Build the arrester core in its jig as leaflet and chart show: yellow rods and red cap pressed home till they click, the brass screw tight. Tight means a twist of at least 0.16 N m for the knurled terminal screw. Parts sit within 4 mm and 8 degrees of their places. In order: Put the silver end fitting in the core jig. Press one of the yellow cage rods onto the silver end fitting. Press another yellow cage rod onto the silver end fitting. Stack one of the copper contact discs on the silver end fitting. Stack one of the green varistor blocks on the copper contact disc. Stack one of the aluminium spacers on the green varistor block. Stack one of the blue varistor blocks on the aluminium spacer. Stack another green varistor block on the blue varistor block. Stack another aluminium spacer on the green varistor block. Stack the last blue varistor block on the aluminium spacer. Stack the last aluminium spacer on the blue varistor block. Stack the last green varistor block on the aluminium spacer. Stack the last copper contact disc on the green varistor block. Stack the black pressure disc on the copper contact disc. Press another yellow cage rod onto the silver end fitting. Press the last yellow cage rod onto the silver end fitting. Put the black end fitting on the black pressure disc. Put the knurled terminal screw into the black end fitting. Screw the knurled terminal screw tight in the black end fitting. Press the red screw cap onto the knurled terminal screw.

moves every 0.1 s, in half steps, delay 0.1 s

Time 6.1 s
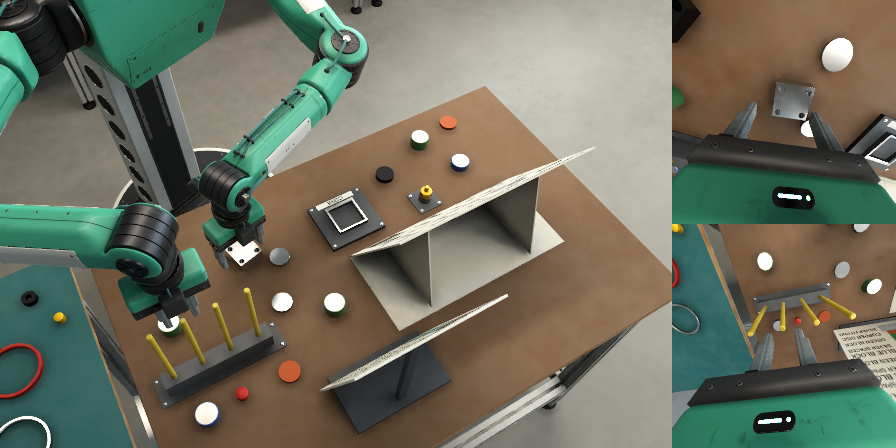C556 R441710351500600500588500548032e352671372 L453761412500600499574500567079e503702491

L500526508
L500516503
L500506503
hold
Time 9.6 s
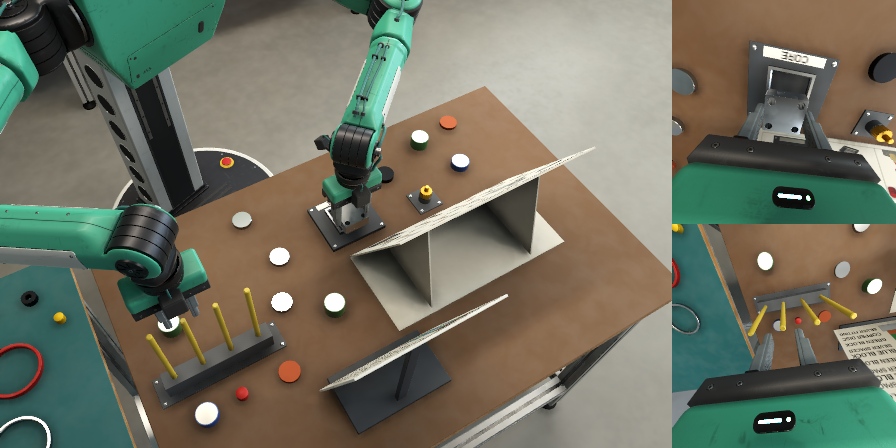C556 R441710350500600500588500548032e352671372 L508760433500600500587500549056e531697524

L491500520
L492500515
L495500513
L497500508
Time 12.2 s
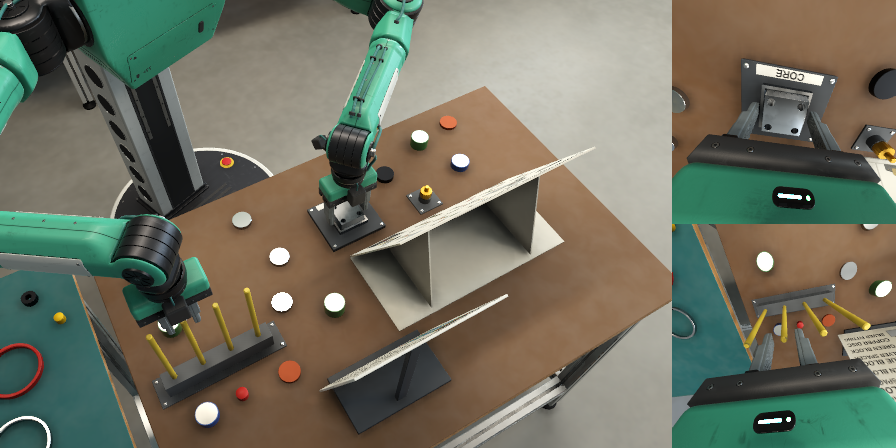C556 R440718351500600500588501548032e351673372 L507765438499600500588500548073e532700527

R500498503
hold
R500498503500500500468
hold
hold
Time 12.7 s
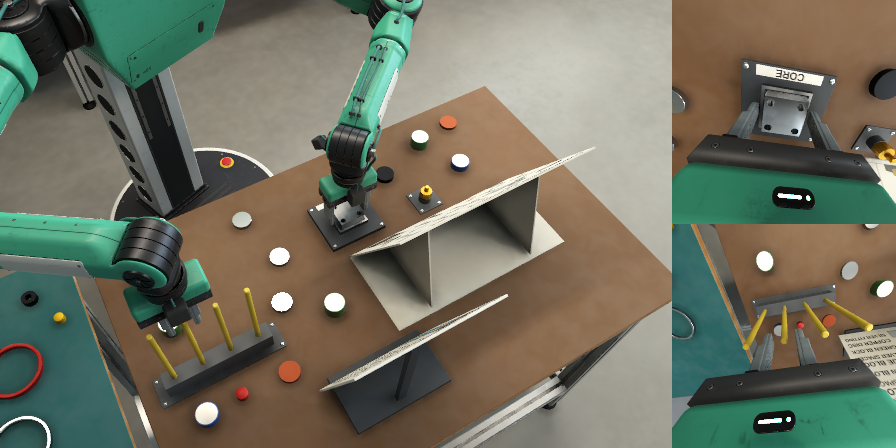C556 R440718351500600500588500548029e351674372 L507765438499600500588500548073e532700527

hold
hold
hold
R498476504 L500476503e504482499
R500450503 L503452506500502500503
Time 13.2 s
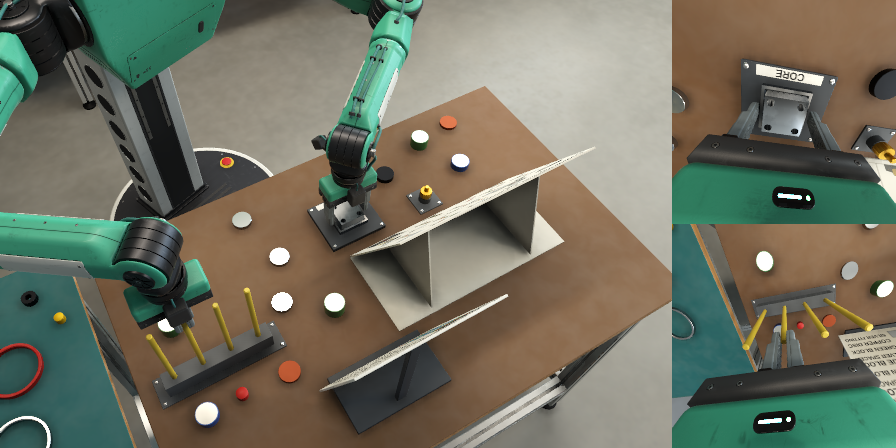C556 R440718351500600500588501548009e351674372 L507765438499600500588500548073e532700527

R500424506 L514438520504516499500
R504416513 L526446542511534498494
R514432539 L542464565517552498500
R529460569 L554486581524566499497
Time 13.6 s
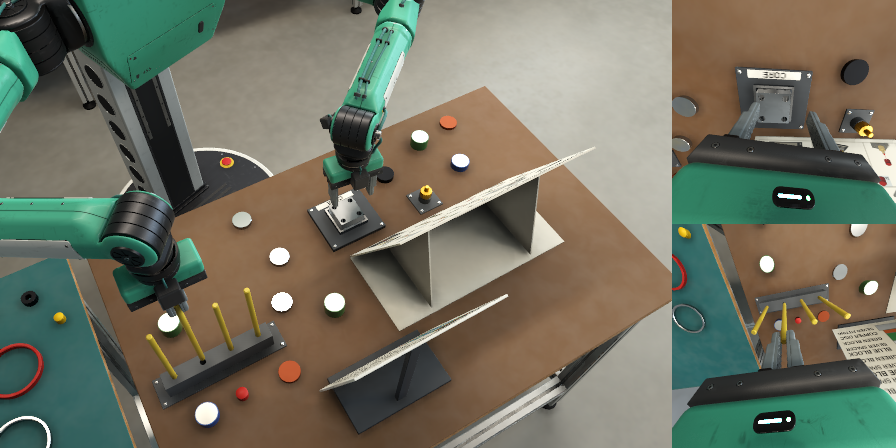C556 R441703353500600500588500548009e352670372 L510754443501600505594497533070e535693530

R540486597 L562498590527576497500
R546498610e544494500 L564500591527578497500e516472540
R555504616e558492500 L564498591527578497500e516468543
R563502614 L565496592528578495497e516468549
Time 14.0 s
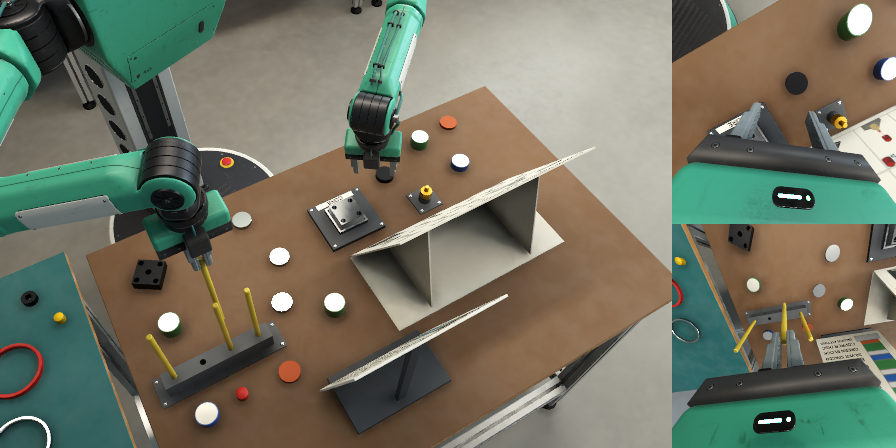C556 R450701372500600499588501548009e358668372 L524754461510597521598494479067e539688539

R573504610 L568496590527578494507e514472553
R582504601 L568498587524578491500e512472557
R591502596500498500500 L570496583519578482500e512470574
R595502589 L570496583512578475500e509472588
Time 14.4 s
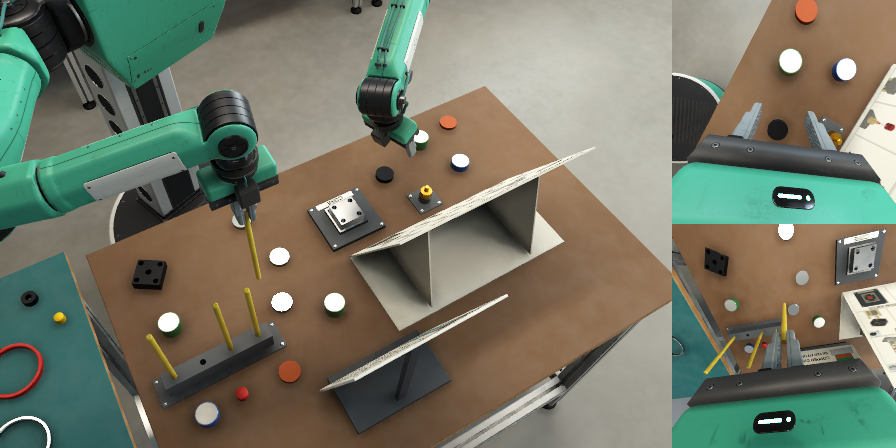C556 R466702394499600500588501548009e376666373 L538754479530592527571498429064e542681551

R596502588 L567494580508578473500e504472601
R596504588 L567494577508578473500e498476620
R595502586 L567494574508578473500e489482628
R595502586 L564494574508576473500e478486634
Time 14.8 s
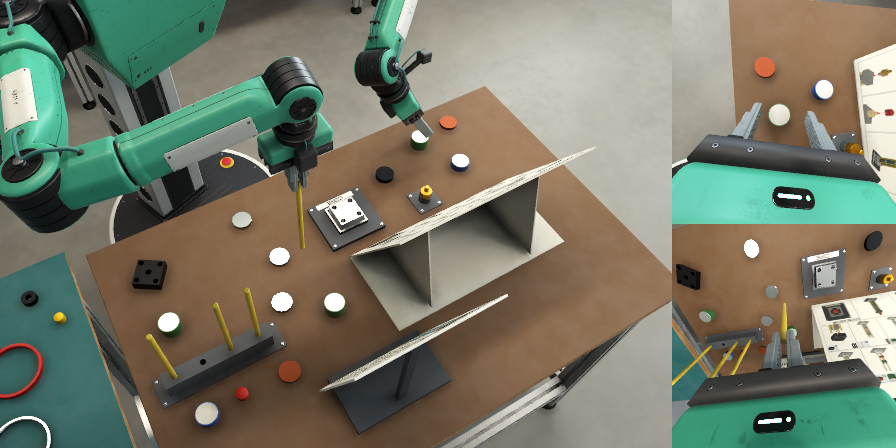C556 R487703411499600500587501549009e399665379 L553753495556582507520494402064e543675573

R592504583 L555494567506570475500e469490631
R588504579500498497500 L545496557505560479500
R573502566 L530506538503542486500
R556506551 L516516523502526490500
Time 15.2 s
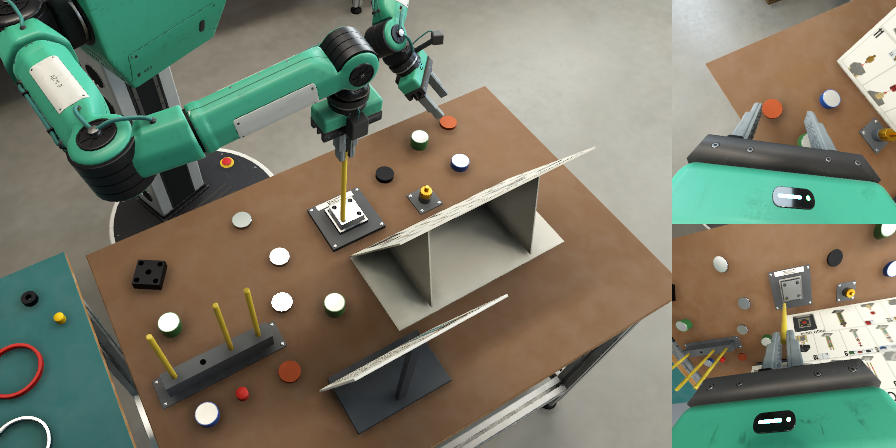C556 R507704429499600500587501550009e421664391 L565753508566573480473498404064e538673600

R535508528 L505520509500512494500
R515512513 L500522503
R504516504 L499514499
R499516501 L497504500500500500500
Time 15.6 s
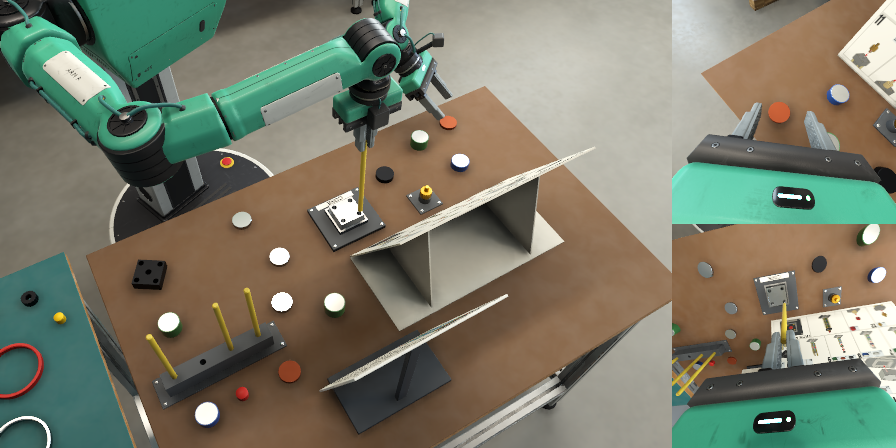C556 R514706434500600500587500550009e429664398 L566758510566571475465500406064e535675606

hold
R496500501
R497498500
hold
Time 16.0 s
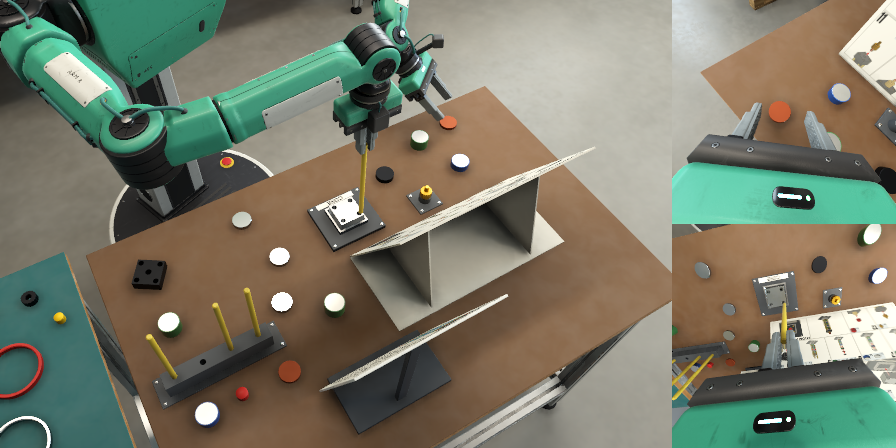C556 R514708435500600500587500550009e429665398 L566758510566571475465500406064e535675606

hold
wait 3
R494498500 L497496497
R493498498 L494496497
hold
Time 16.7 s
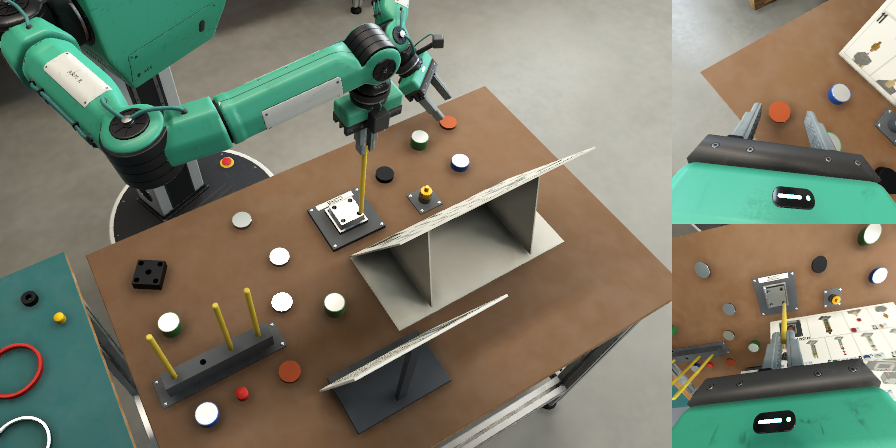C556 R514708434500600500587500550009e429665398 L566758510566571475465500406064e535675606

hold
hold
hold
R494498503
R493498504
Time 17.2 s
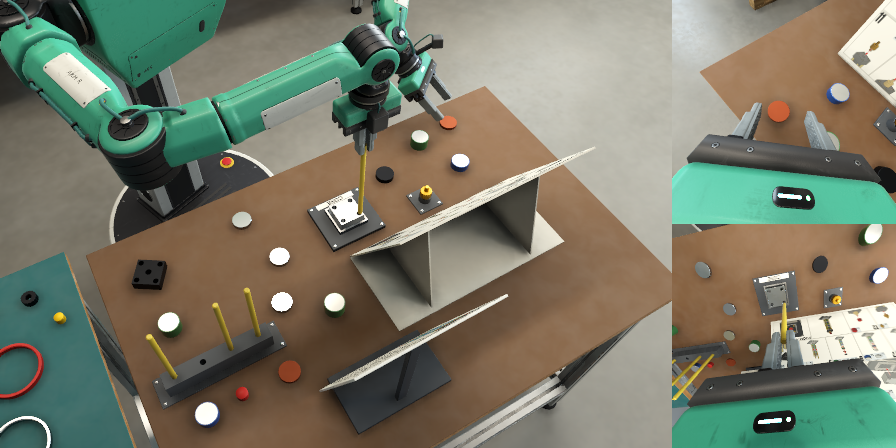C556 R514708434500600500587500550009e429666398 L566758509566571475465500406064e535675606

R493498504
R494500503
R496504501
R497508500
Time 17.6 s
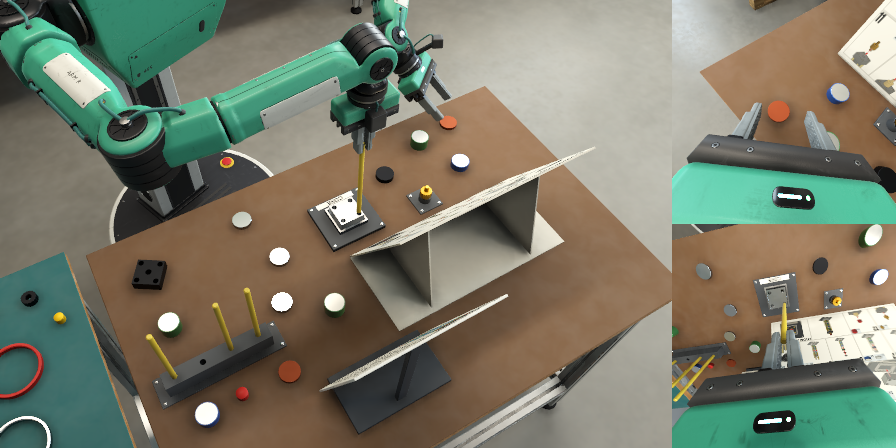C556 R513709435500600500587500550009e429666398 L566758509566571475465500406064e535675606

R497510500
R497510500
R497510500
R497510500
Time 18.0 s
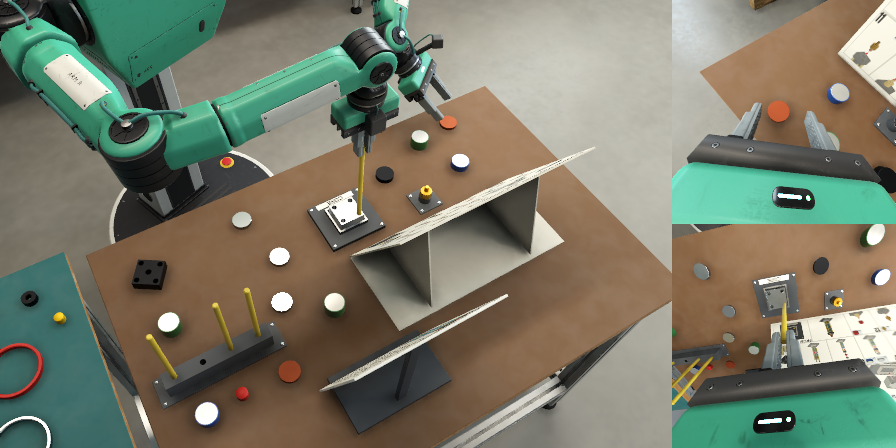C556 R513711435500600500587500550009e429667398 L566758509566571475465500406064e535675606

R497510500
R497510500
R497510500
R496510498
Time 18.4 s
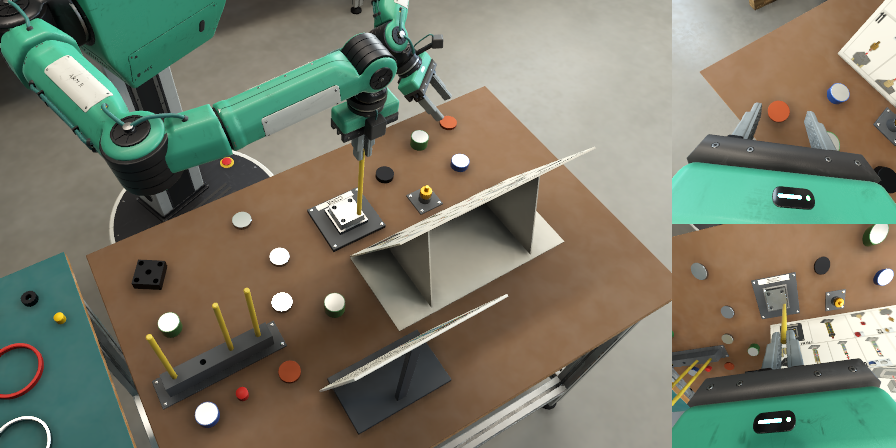C556 R513714435500600500587500550009e429668398 L566758509566571475465500406064e535675606

R494510500
R496510501
R497498500
hold
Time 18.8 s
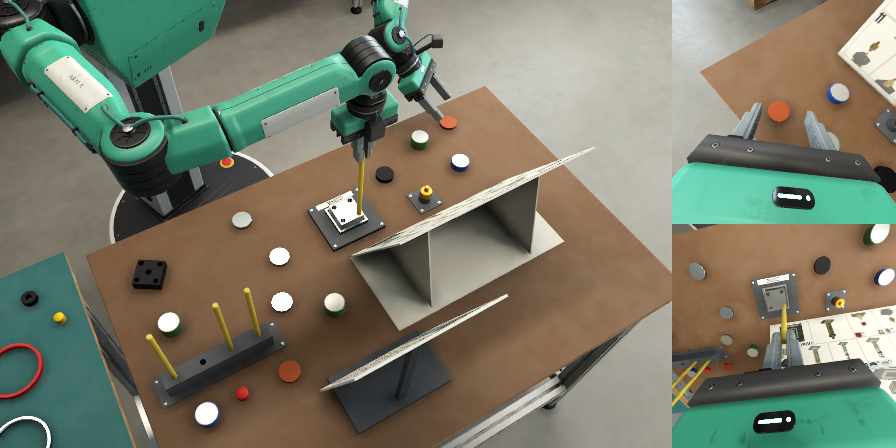C556 R513715435500600500587500550009e429669397 L566758510566571475465500406064e535675606

hold
hold
hold
hold
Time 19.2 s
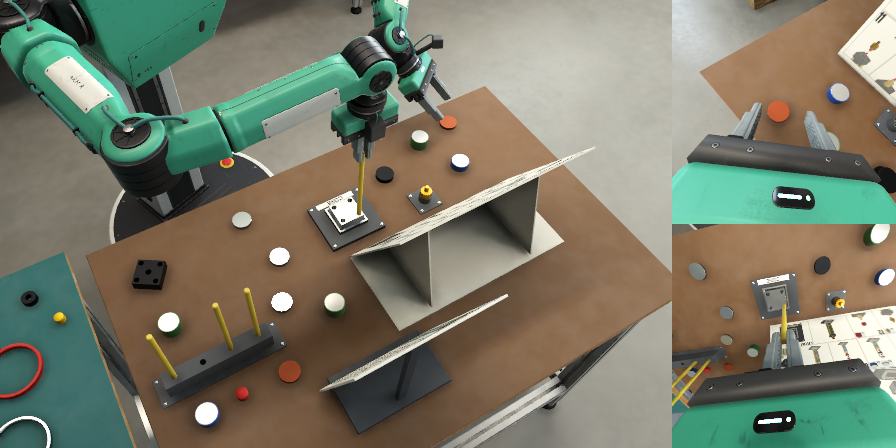C556 R513715435500600500587500550009e429669397 L566758509566571475465500406064e535675606

R497498500500500500517
hold
R496498501
hold
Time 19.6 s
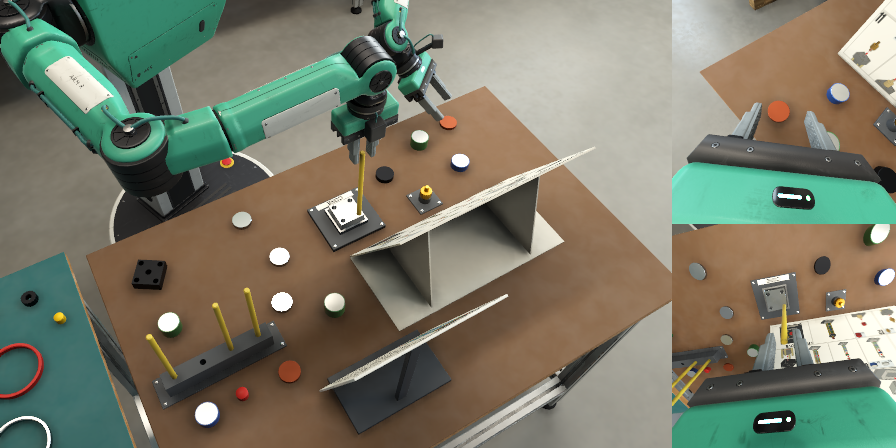C556 R513715435500600500587500550026e429669397 L566758509566571475465500406064e535675606

hold
hold
R499476499
R496454496
R484444483500500500500
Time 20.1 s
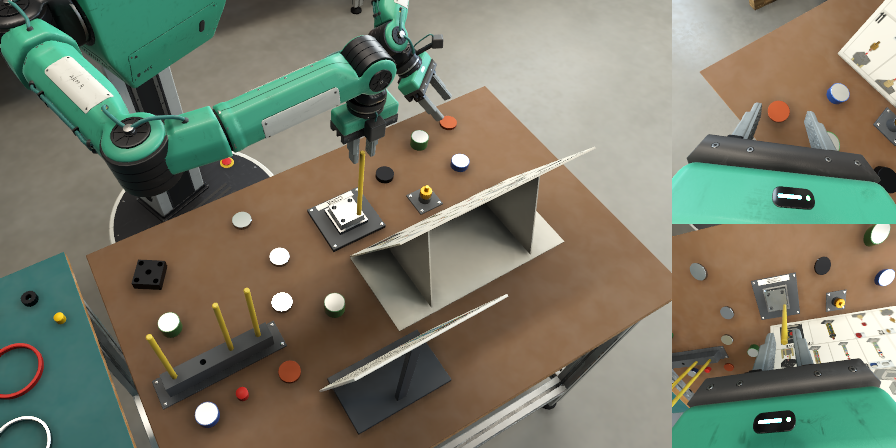C556 R513713435500600500587500550026e429668398 L566758509566571475465500406064e535675606

R467454465500500500504
R447470440
R429488421
R418496410
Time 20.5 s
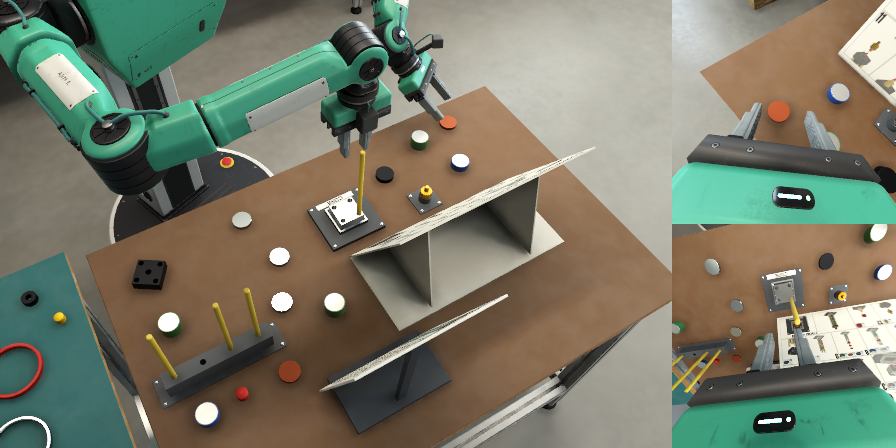C556 R508704428500600500587500550030e423664393 L566758510566571475465500406064e535675606

R412498404
R411498403
R412498404500502503500
R412496404
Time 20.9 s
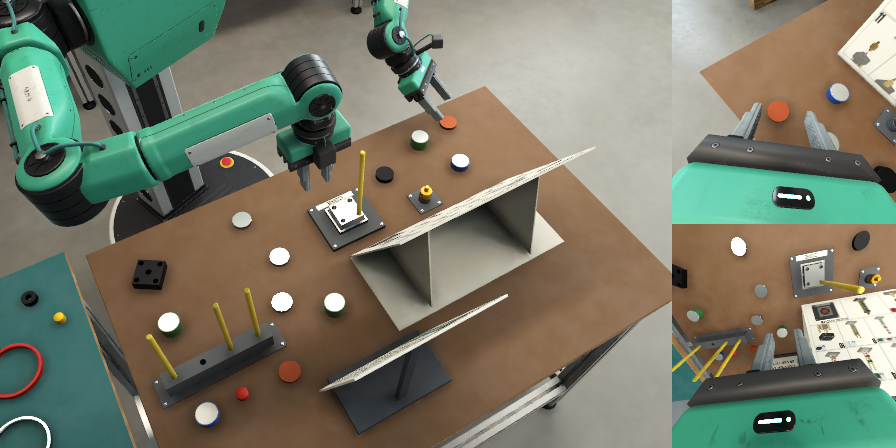C556 R490704409501600500587500550030e403665381 L566758509566571475465500406064e535675606

R412496404
R411496403500500500500
R412496401
R412498401e408504485
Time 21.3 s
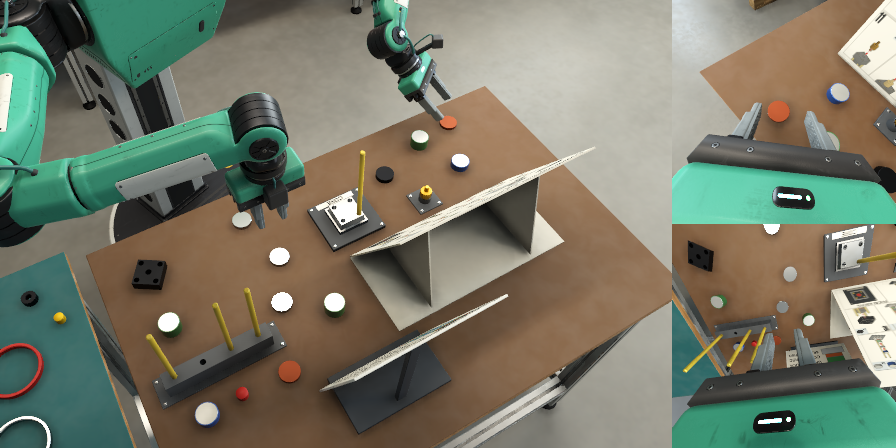C556 R472703389500600500587500549030e382667374 L566758509566571475465500406064e535675606

R412498404500502500504e414500490
R414498405e418502495
R412498404e422504499
R415494404
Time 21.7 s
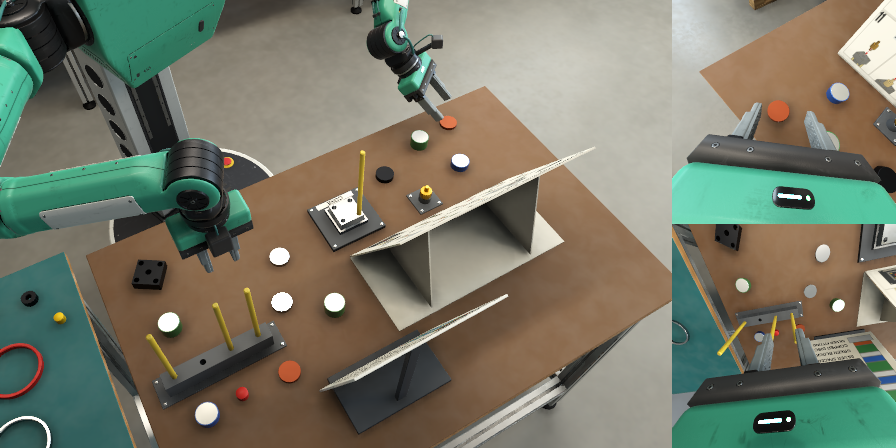C556 R453704369500600500588500548034e362668372 L566758509566571475465500406064e535675606

R414496405
R423498416
R437500430
R458508452499500501503
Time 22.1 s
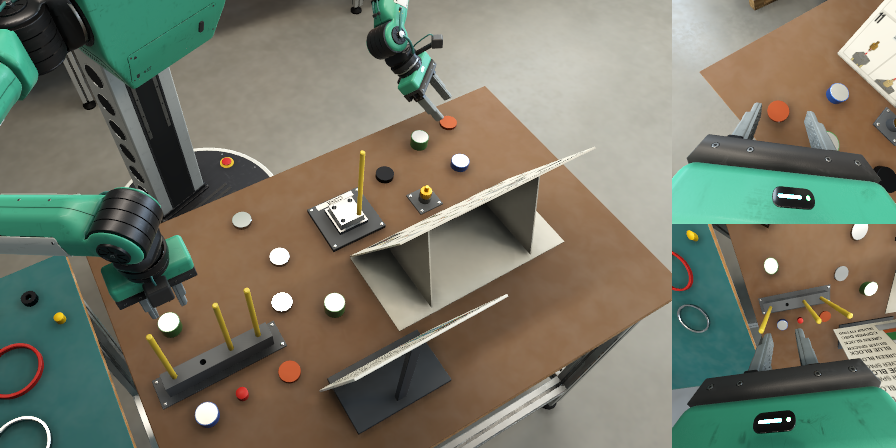C556 R436703350500600500587500548034e348669373 L566757509566571475465500406064e535676606

R474516472
R488522490499500501495
R493522498
R497514503
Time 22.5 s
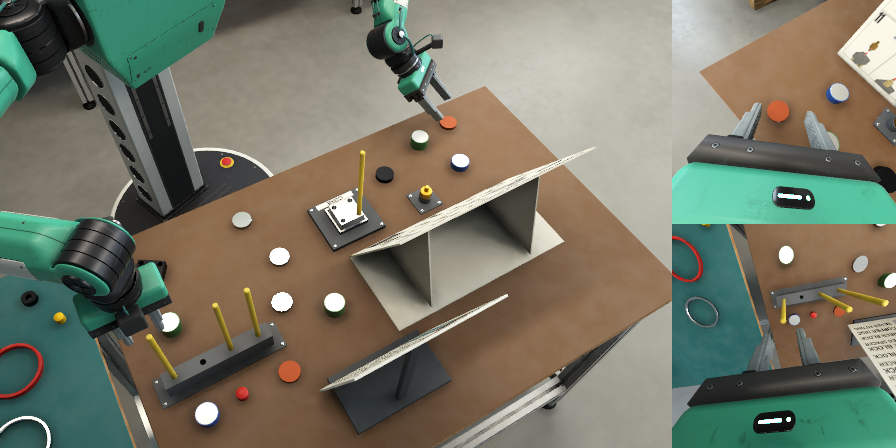C556 R429706342500600500587500548032e344670373 L566758509566571475465500406064e535676606

hold
hold
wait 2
R501498501
hold
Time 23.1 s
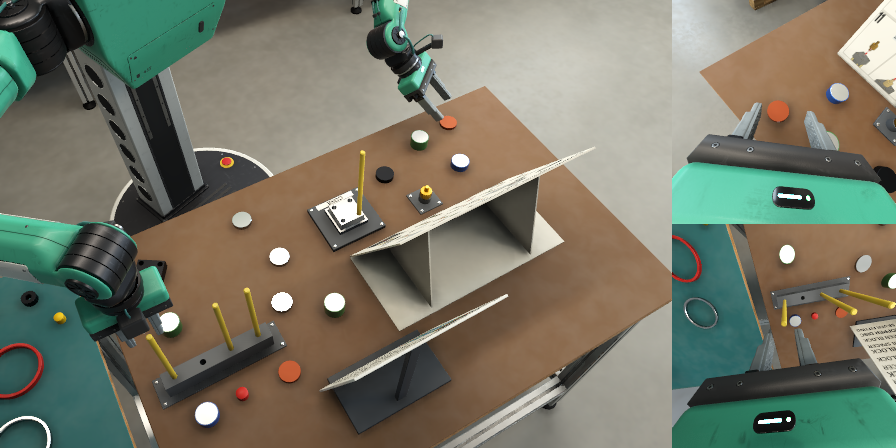C556 R429708342499600500587501548032e344671373 L566758509566571475465500406064e535676606

hold
hold
R495512510501500499500
R494528514
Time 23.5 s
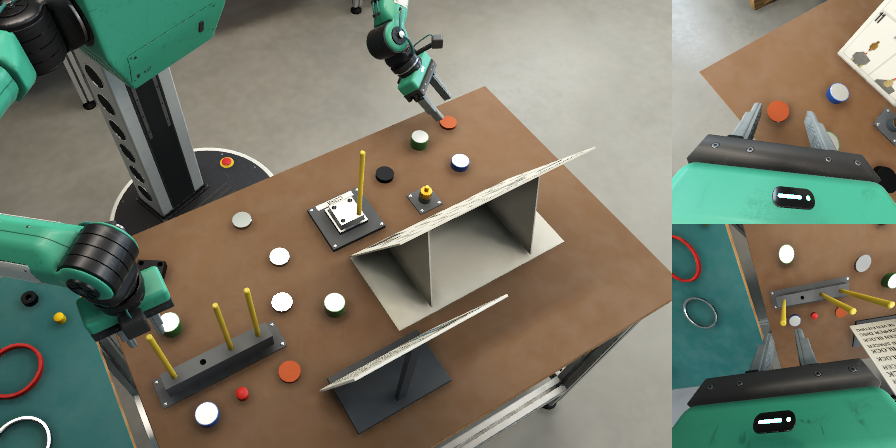C556 R430708343499600500587501548032e344671373 L566758509566571475465500406064e535676606

R494534511
R497532508
R497530506
R497524503
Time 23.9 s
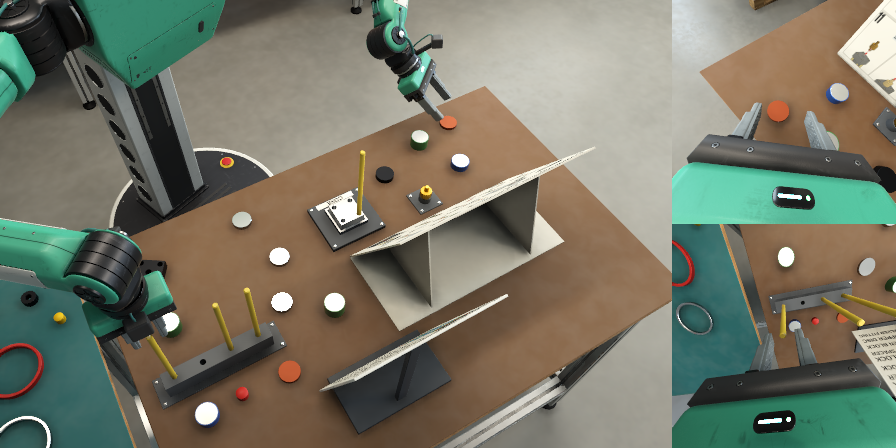C556 R429716345500600500587500549032e342673374 L566758509566571475465500406064e535676606

R499514501
hold
hold
hold
R499498501500500500468
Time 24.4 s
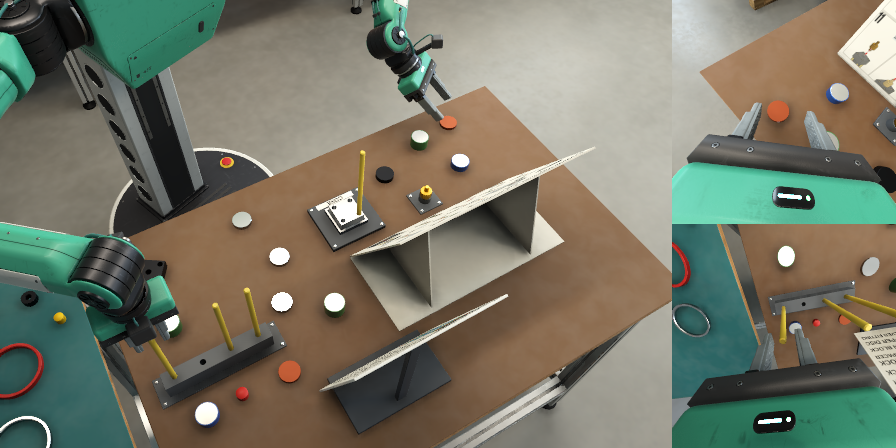C556 R429718344500600500587500548032e341675374 L566758509566571475465500406064e535676606

hold
hold
hold
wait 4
R499476501
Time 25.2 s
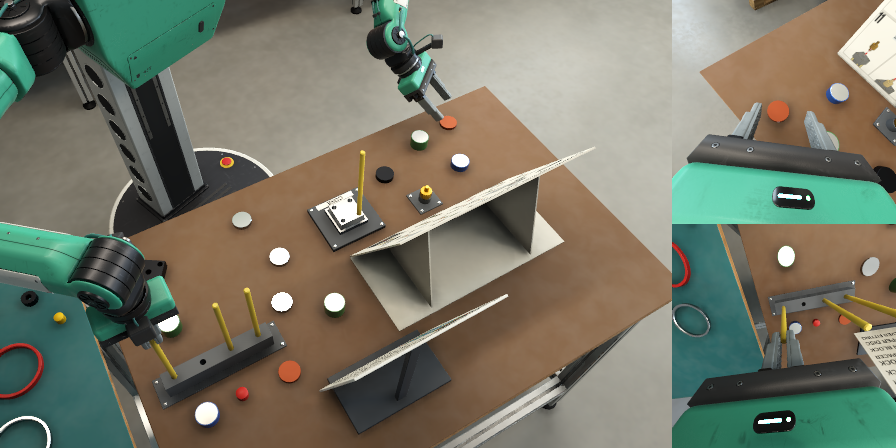C556 R429718344500600500587500548009e342675374 L566758509566571475465500406064e535676606

R499452501
R501426504e510474499
R507416510e520468498
R526432530
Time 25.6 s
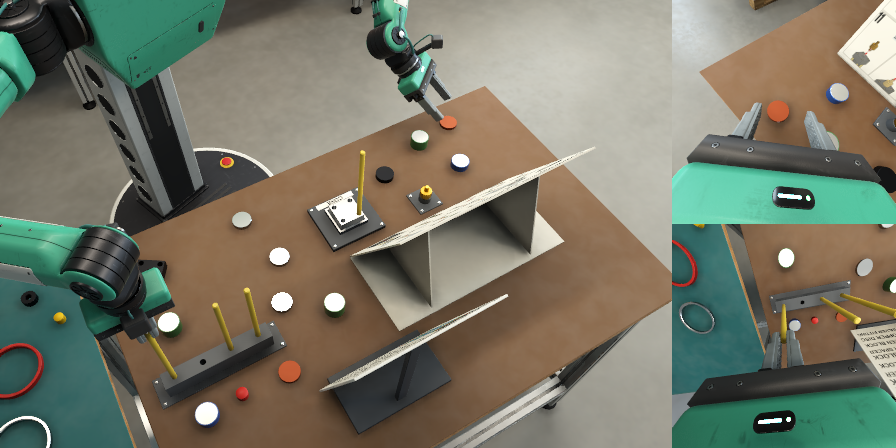C556 R429710345500600501587500548009e342672373 L566758509566571475465500406064e535675606

R546462555
R567482577
R578494591
R583500600
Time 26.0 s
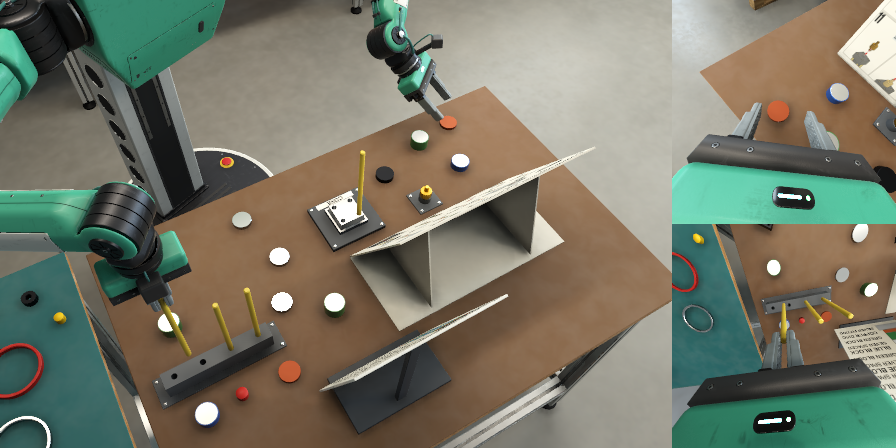C556 R438700354500600500588500548009e350668372 L566757509566571475465500406064e535676606

R585502602
R583502600e585490503
R583500597
R585500599
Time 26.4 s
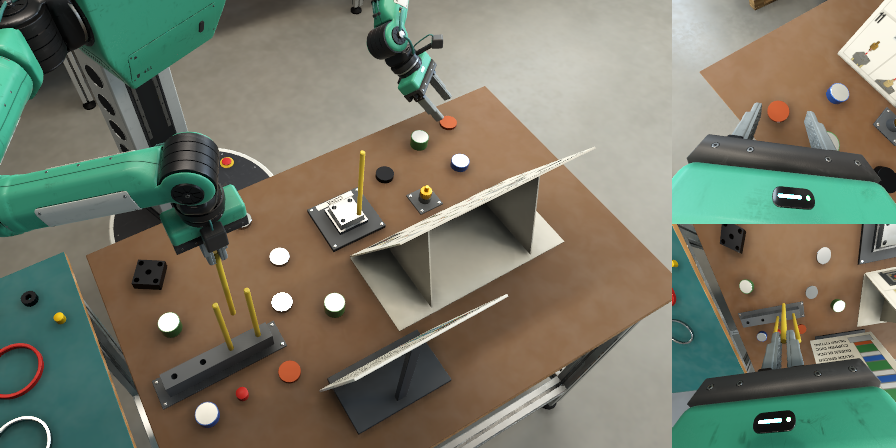C556 R456701374499600500587500548009e366667372 L566758509566571475465500406064e535676606

R585500599
R583500597
R583500597500498497500
R582500599
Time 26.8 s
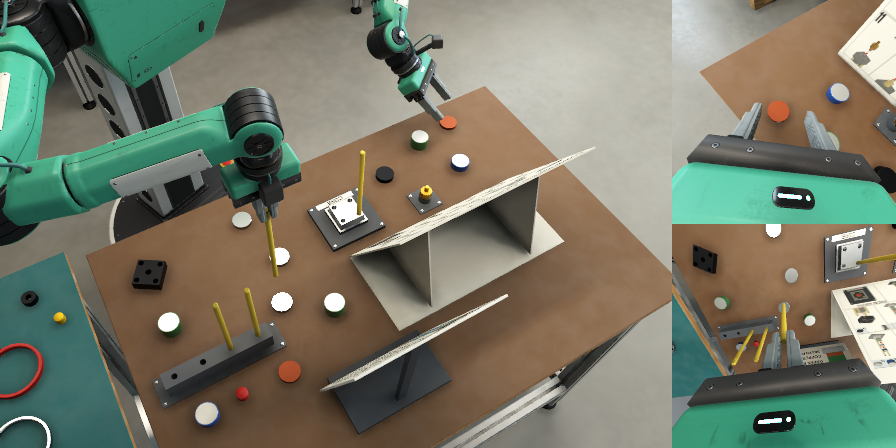C556 R475701394499600500587500548009e386666375 L566758509566571475465500406064e535675606

R582500599e603490543
R582500596500500500500e602488550
R578500591
R566502578
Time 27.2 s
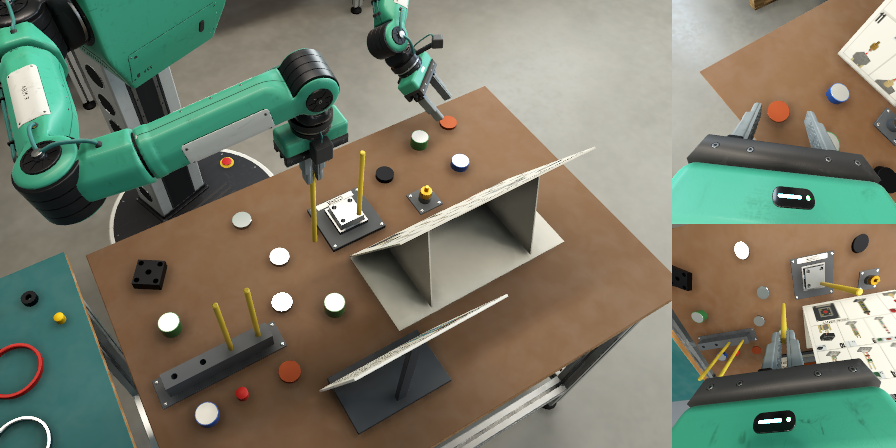C556 R493702415500600500587500549009e408664383 L566758509566571475465500406064e535675606

R551502560
R529506536
R514512517
R504516507
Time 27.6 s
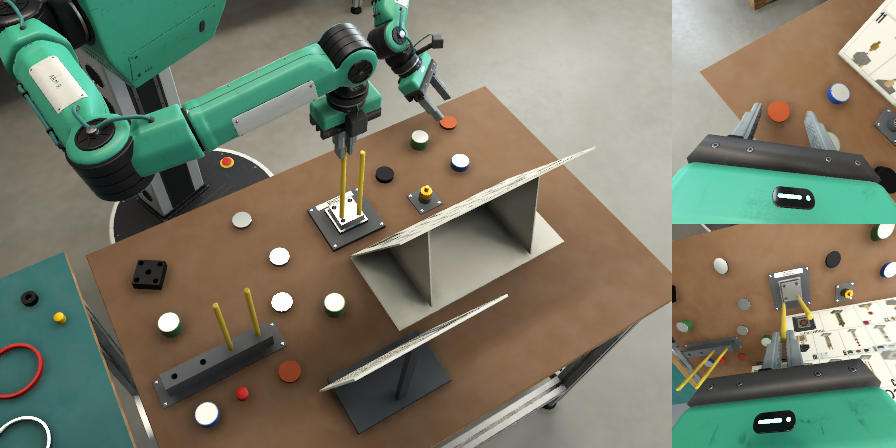C556 R505703428500600500587500549009e421663392 L566758510566571475465500406064e535675606

R500516503
hold
R497502500
hold
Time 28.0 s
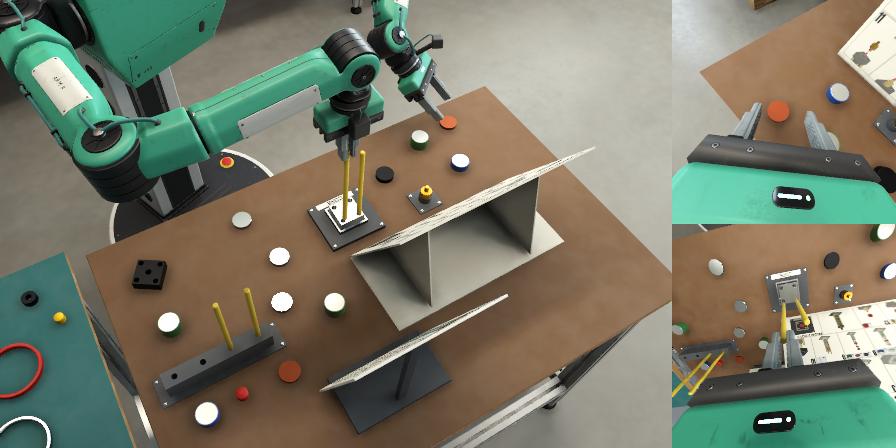C556 R506706429500600500587500549009e422665392 L566758509566571475465500406064e535675606

hold
hold
hold
R493498498
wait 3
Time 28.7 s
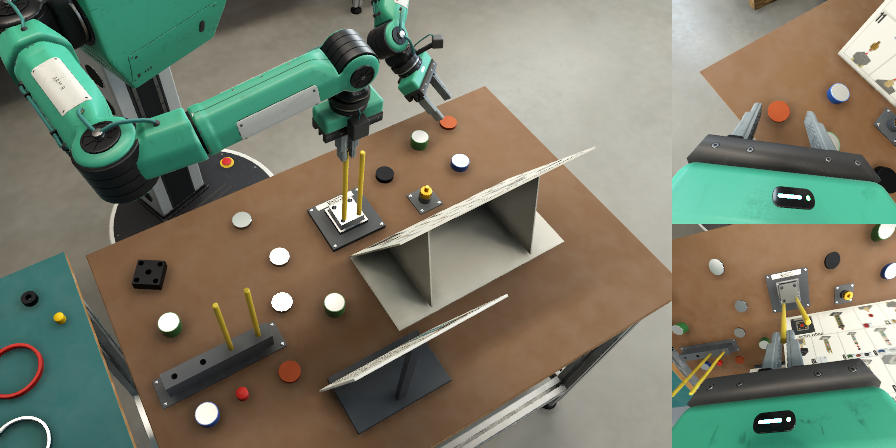C556 R506706428500600500587500549009e421665392 L566758509566571475465500406064e535675606

hold
R496502501
R494504505
R493506507
R494506508
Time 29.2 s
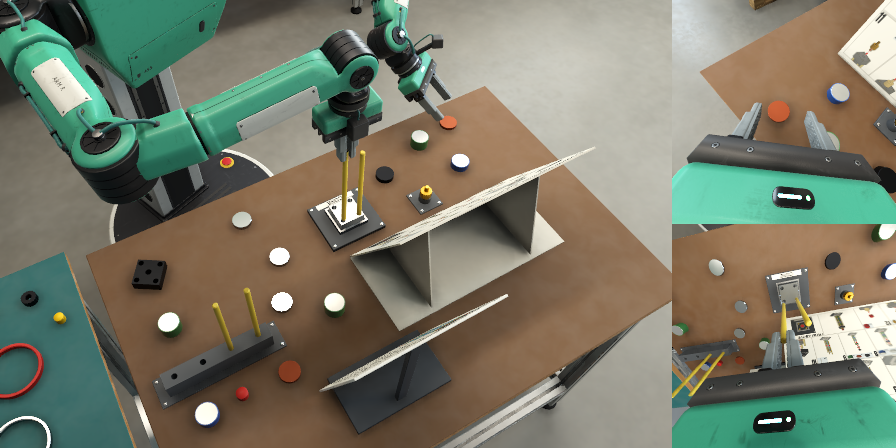C556 R505707429500600500587500549009e421665392 L566758509566571475465500406064e535675606

R494508505
R496510504
R496510501
R497510500
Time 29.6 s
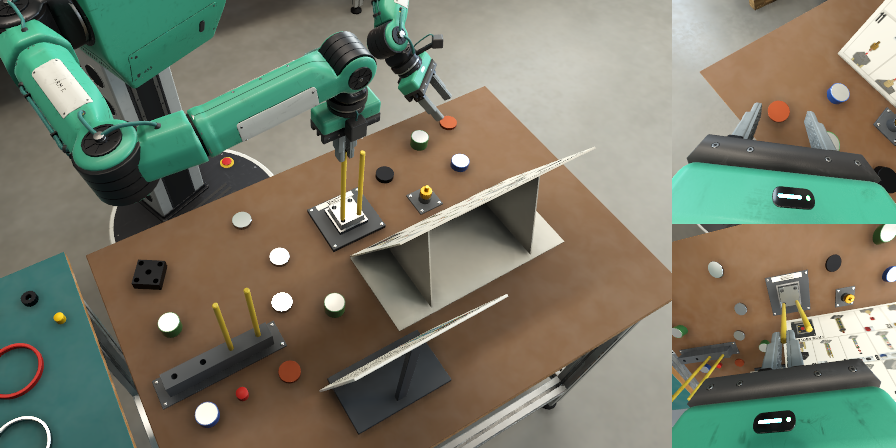C556 R505709430500600500587500549009e421667392 L566758509566571475465500406064e535675606

R496510498
R497510500
R496510501
R496510501
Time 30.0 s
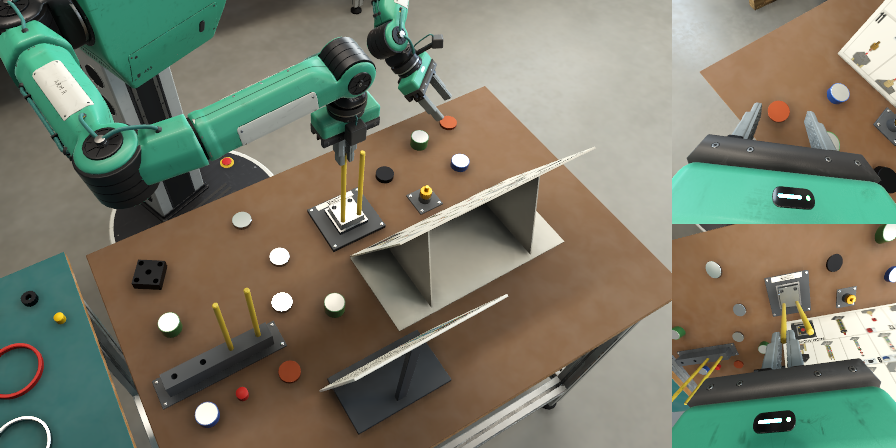C556 R505711430500600500587500549009e421668391 L566758509566571475465500406064e535675606

R497510500
R496510498
R497510500
R497510500
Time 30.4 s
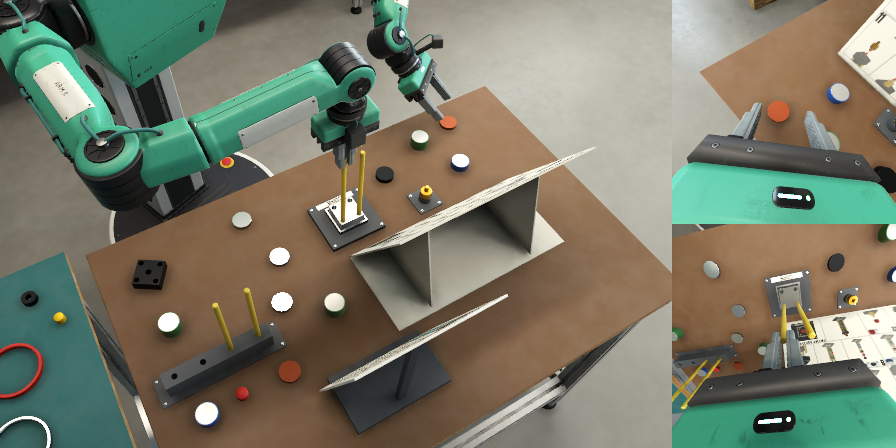C556 R505714430500600500587500549009e421669391 L566758509566571475465500406064e535675606

R497510500
R496514501
R497498500
hold
